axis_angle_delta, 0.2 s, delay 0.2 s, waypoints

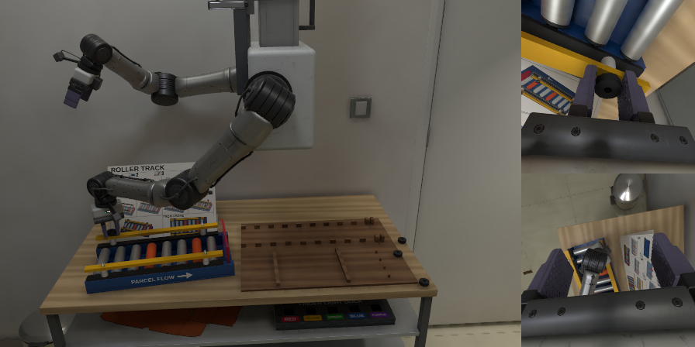R 635 -90 540, 50 0 -87, 0 -100 0, 94. L 573 -10 101, 0 0 -100, 92 39 0, 28. Base. Camera 95 1270 810, -2 -93 -37, -100 4 -3

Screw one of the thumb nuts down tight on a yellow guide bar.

right position: 0.0 0.0 -0.1
left position: 0.0 0.0 -0.1; rotation: 0.00 0.00 -1.00 27.0; gripper: 2.3
base: 0.0 0.0 0.0
